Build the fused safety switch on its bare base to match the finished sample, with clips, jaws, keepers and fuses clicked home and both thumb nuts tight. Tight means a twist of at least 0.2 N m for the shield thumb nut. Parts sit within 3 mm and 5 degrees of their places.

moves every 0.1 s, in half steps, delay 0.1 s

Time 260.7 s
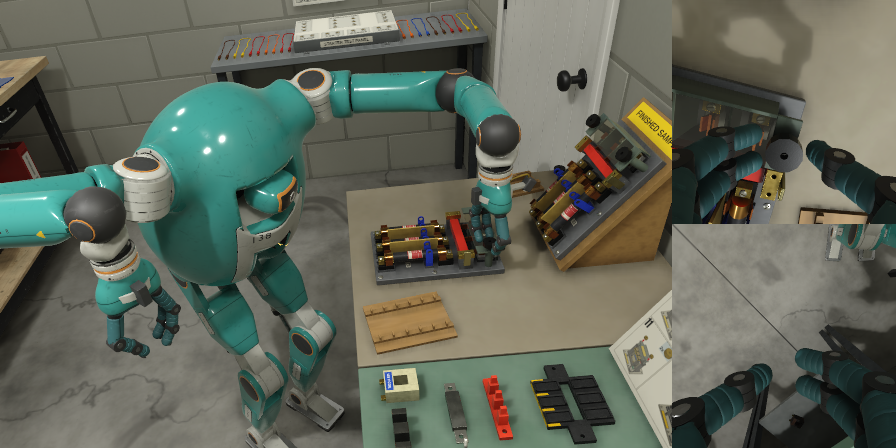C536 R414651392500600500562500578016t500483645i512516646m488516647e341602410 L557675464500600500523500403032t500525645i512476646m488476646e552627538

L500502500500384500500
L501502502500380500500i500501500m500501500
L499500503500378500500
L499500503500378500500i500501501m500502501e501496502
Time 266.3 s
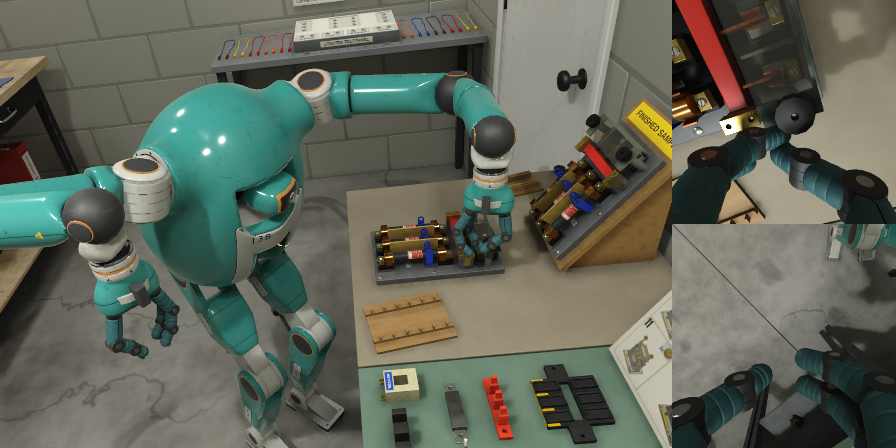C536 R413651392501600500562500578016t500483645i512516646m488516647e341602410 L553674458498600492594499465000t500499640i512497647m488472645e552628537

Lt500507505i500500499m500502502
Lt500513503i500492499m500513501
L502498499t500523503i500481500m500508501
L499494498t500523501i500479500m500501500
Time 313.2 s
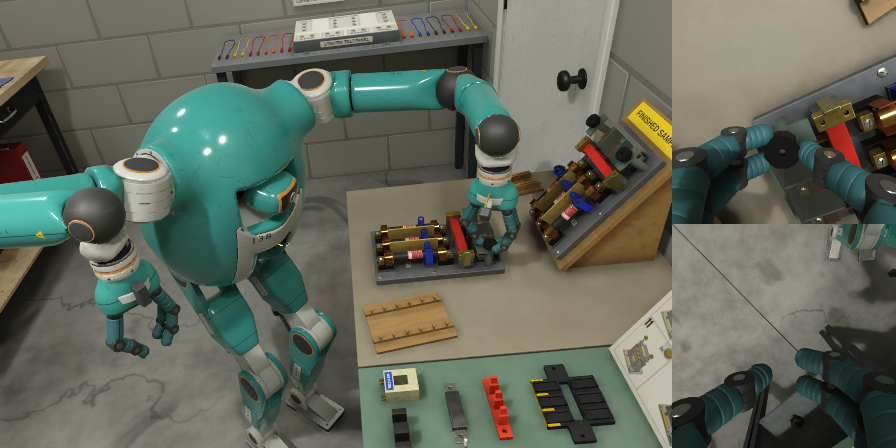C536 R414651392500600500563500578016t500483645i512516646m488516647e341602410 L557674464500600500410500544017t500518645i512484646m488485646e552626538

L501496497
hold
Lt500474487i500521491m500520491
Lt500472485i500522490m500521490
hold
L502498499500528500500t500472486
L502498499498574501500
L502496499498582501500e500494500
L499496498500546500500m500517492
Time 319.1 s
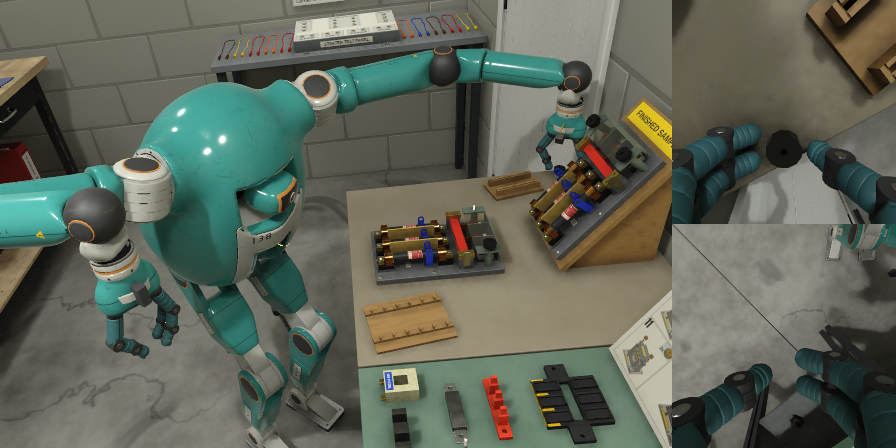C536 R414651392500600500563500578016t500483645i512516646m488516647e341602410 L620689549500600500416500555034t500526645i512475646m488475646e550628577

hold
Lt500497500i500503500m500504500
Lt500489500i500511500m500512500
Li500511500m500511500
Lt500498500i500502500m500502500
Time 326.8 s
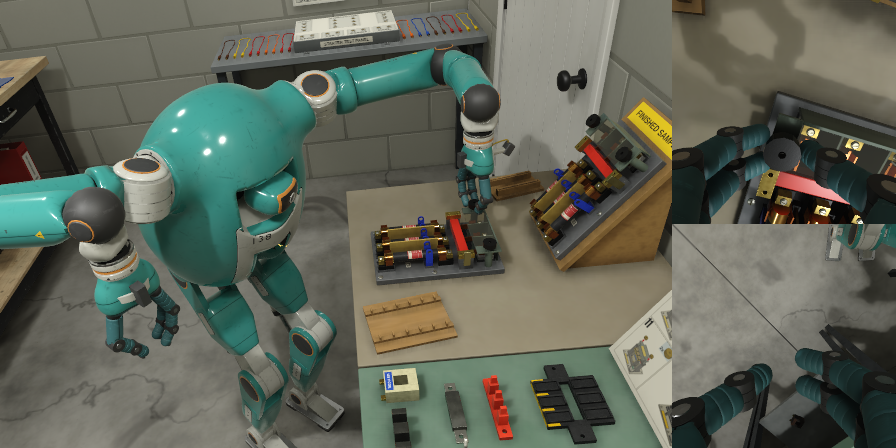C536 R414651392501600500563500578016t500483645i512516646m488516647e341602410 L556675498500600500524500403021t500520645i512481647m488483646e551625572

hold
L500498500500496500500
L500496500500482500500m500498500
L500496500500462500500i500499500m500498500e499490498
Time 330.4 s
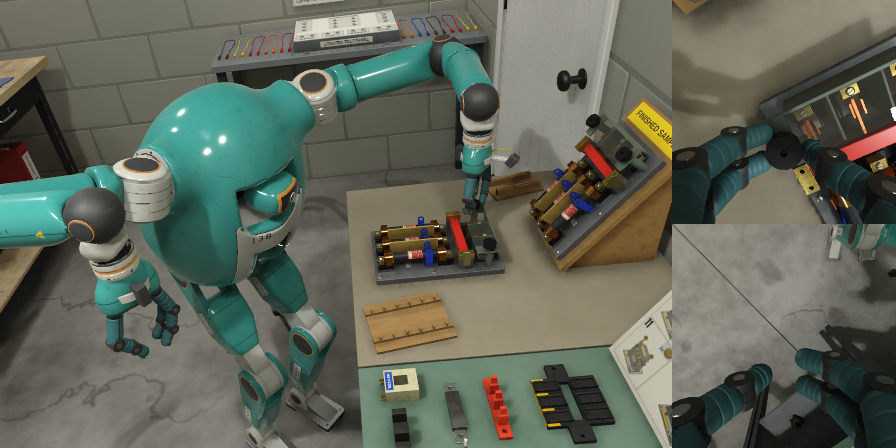C536 R414651392500600500563500578016t500483645i512516646m488516647e341602410 L556674498500600500443500418019t500520646i512483647m488485647e551620572

L498500501500622500500t500486495m500509497
L499498503501622502500
L501500502501622502500i500510496m500510496
L501500502501620502500e499496503
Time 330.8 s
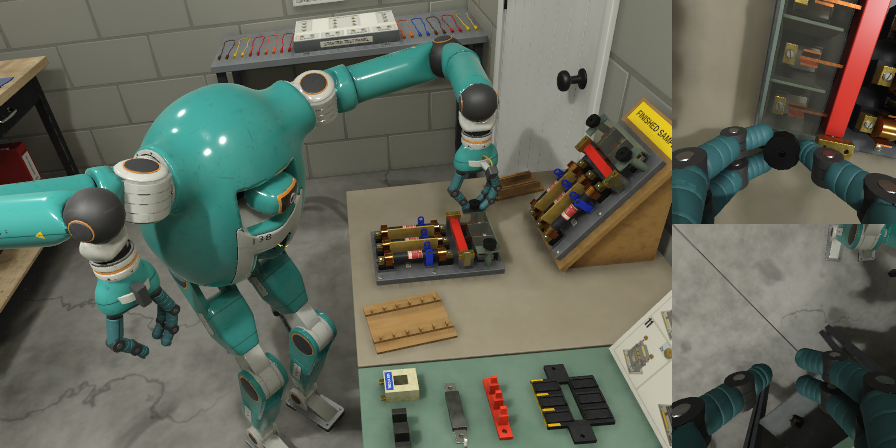C536 R414651392500600500563500578016t500483645i512516646m488516647e341603410 L556674498501600500400501493016t500517645i512484646m488485646e551620573

L501500502500620500500t500487495i500511496m500511496
L501500502500620500500t500486494
L501498502501622502500
L501498502501622502500
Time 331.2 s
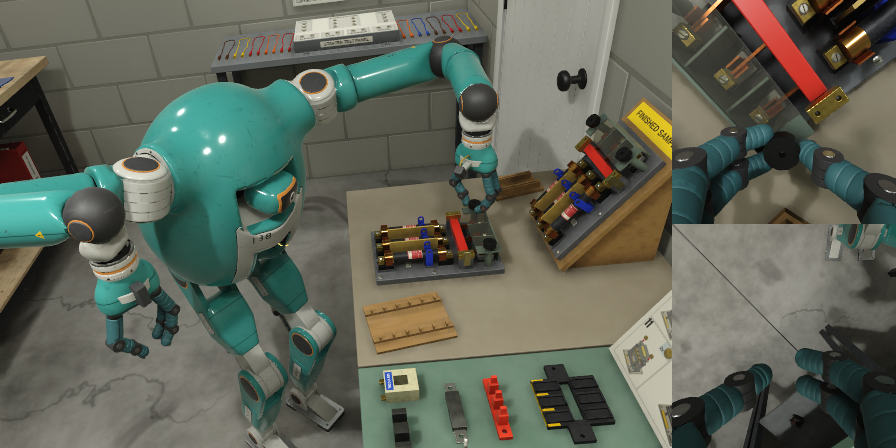C536 R414651392501600500563500578016t500483645i512516646m488516647e341602410 L556674499501600500424500565016t500517645i512484646m488485646e551621573

L501500502501622502500
L501500502500622500500
L501498502500620500500e500500500
L501498502501620502500
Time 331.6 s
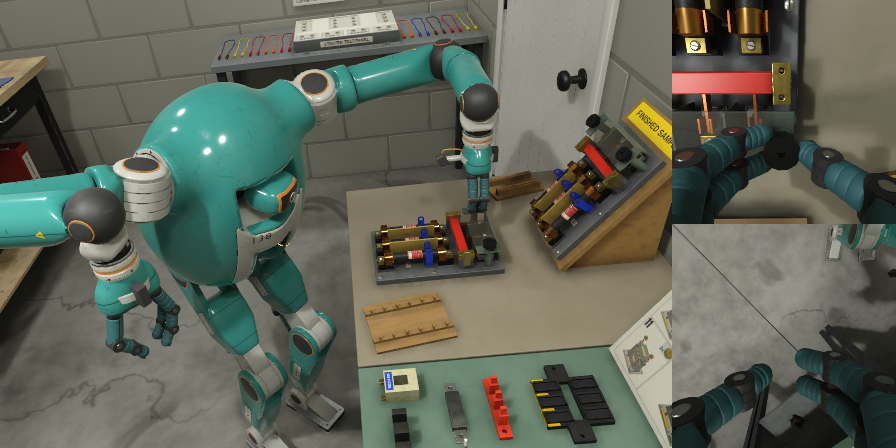C536 R414651392500600500563500578016t500483645i512516646m488516647e341602410 L556674499501600500514500599016t500517645i512484646m488485646e551622573

L501498502501622502500
L500498500501622502500e500500500
L500498500500622500500
L500498500500622500500
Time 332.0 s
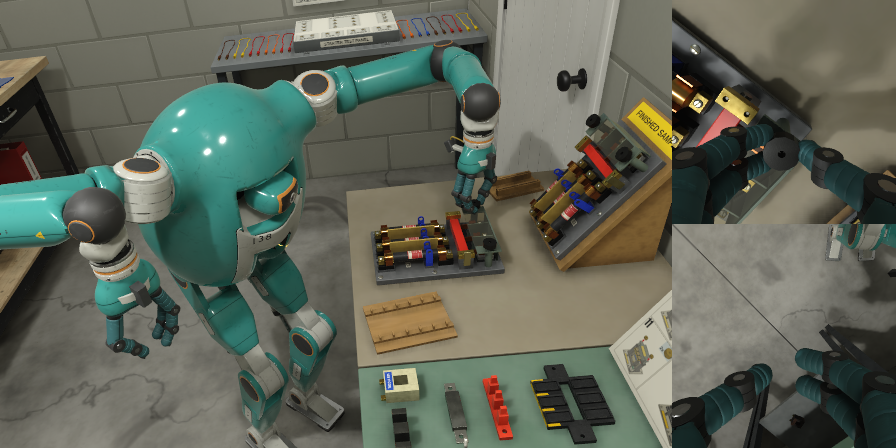C536 R414650392501600500563500578016t500483645i512516646m488516647e341602410 L557674498500600500586500551016t500517645i512484646m488485646e551623573

L500498500500620500500
L500498500500620500500
L500498500500620500500e500498500
L500498500500622500500t500490496i500509497m500509497
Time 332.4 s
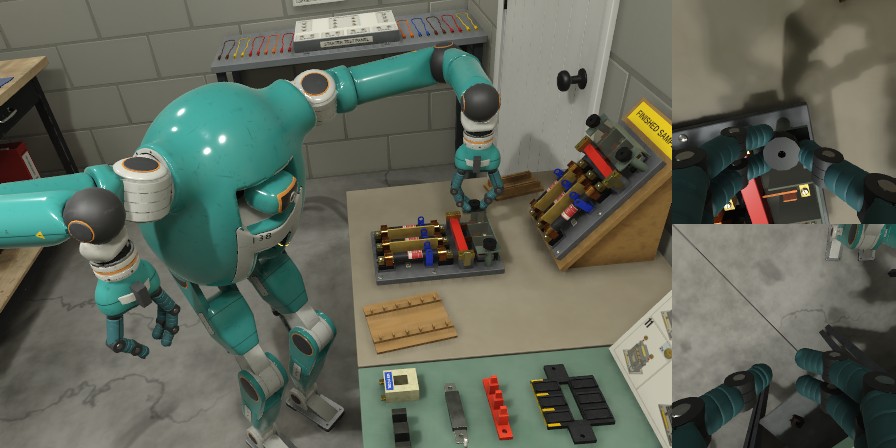C536 R414651392500600500563500578016t500483645i512516646m488516647e341602410 L557674498500600500594500465016t500517645i512484646m488485646e551624572

L500498500500620500500t500497499i500503499m500503499
L500498500500612500500t500501500i500499500m500499500
L500498500500572500500t500502500i500498500m500498500
Lt500503500i500497500m500496500
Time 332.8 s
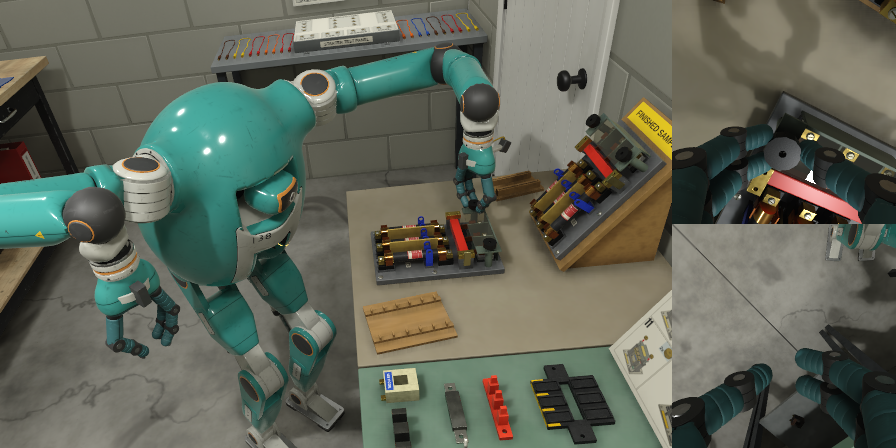C536 R414651392501600500563500578016t500483645i512516646m488516647e341602410 L556674498500600500534500406018t500519645i512483646m488484647e551624572

Lt500503500i500496500m500496500
Lt500504500i500495500m500493500
Li500496500m500495500
L500500500500498500500m500497500
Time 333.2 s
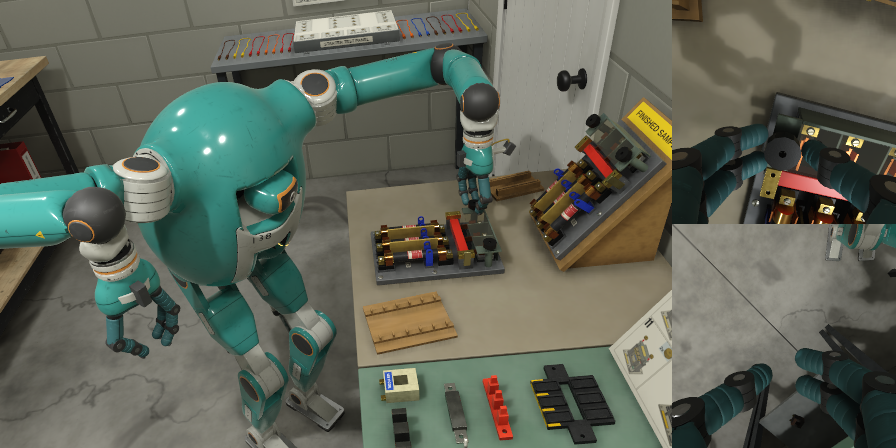C536 R414651392501600500563500578016t500483645i512516646m488516647e341602410 L556674498501600500523500403026t500523645i512479646m488479647e551625572

L500500500500484500500
L500500500500462500500i500499500
L500498500500428500500e500494500
L501500502500398500500
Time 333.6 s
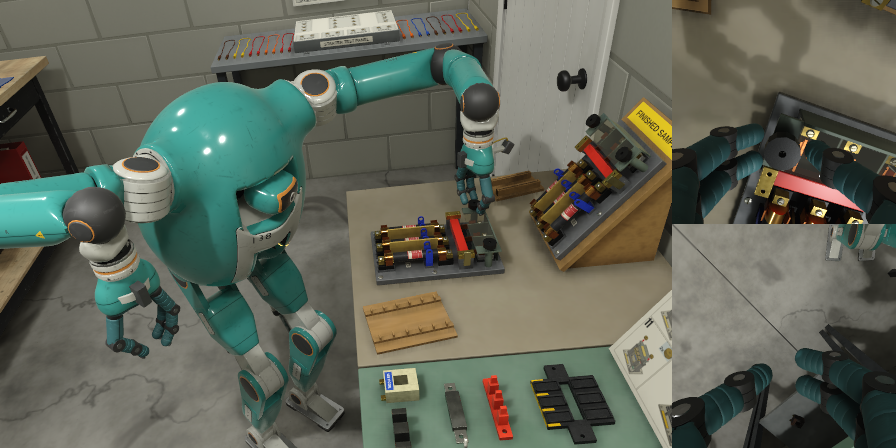C536 R414651392500600500563500578016t500483645i512516646m488516647e341602410 L556674498500600500535500407031t500524645i512477647m488476647e551625572

L501500502500384500500
L501498502500380500500e499494503
L501500502500378500500
L501500502501378497500
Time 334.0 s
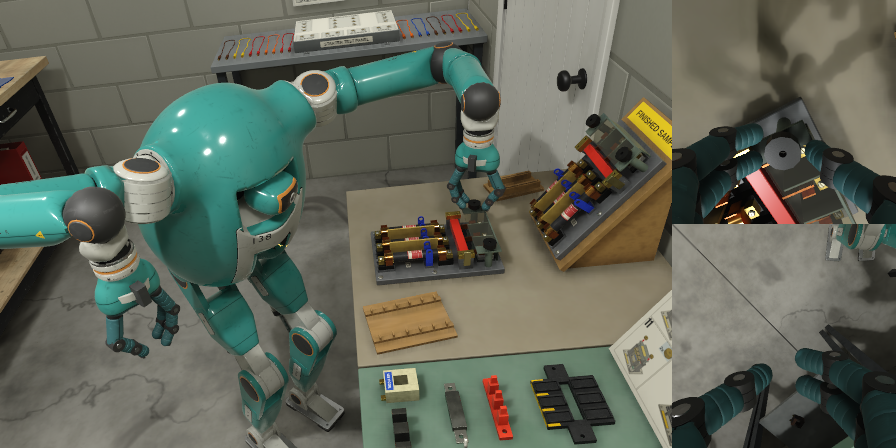C536 R414650392501600500563500578016t500483645i512516646m488516647e341602410 L556674498500600500592500461031t500524645i512477647m488476647e551623572

L501500502502380499500e499490498
L500500500500380500500
L500500500499380498500
L498502501500380500500
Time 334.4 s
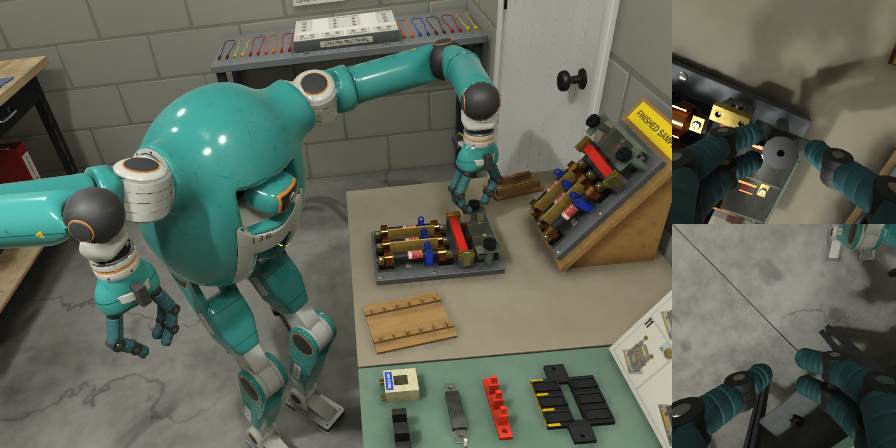C536 R414650392501600500563500578016t500483645i512516646m488516647e341602410 L557674499500600500588500548031t500524645i512477647m488476647e551622573

L498500501500378500500
L498500501500378500500
L498500501499380498500e499492498
L498500501499380498500
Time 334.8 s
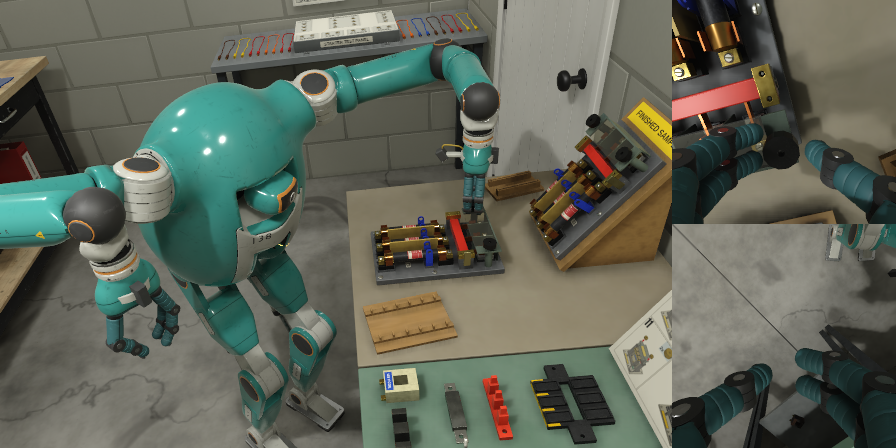C536 R414651392500600500563500578016t500483645i512516646m488516647e341602410 L556674499500600500518500598031t500524645i512477647m488476647e551622573

L499498498500380500500
L499498498500380500500
L499500498500380500500
L499500498500380500500e499492498
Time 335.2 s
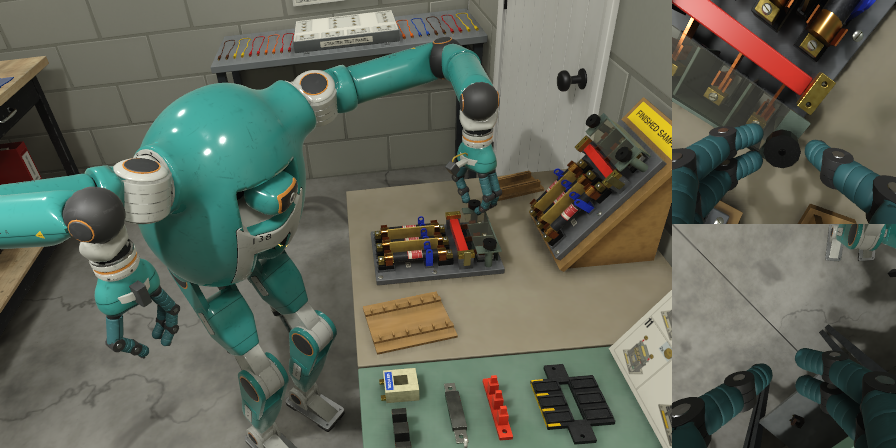C536 R414651392500600500563500578016t500483645i512516646m488516647e341602410 L556674499500600500435500576031t500524645i512477647m488476647e551621573

L499500498500378500500
L500500500499378498500
L500502500502380499500
L500500500500380500500
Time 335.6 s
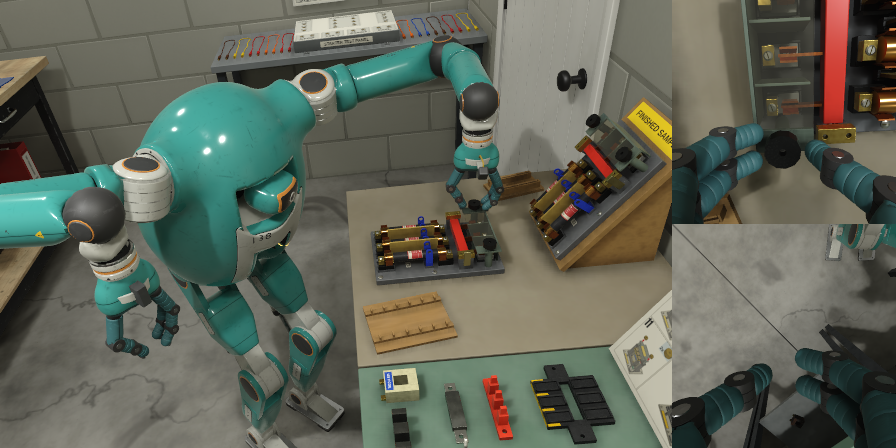C536 R414651392501600500563500578016t500483645i512516646m488516647e341602410 L556674498500600500400500497031t500524645i512477647m488476647e551620573

L501500497499380498500e499490498
L502500499499382498500t500496500i500504500m500505500
L502500499500396500500t500495500i500505500
L500502500500418500500i500505500m500505500
